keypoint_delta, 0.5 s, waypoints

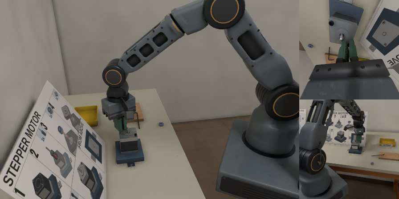R -100 458 681, 1 100 0, -82 0 -57, 6. Base. Camera 560, 0 47 88, 100 1 0

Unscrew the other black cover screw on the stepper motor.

R500500499491500526508500477 B500500500
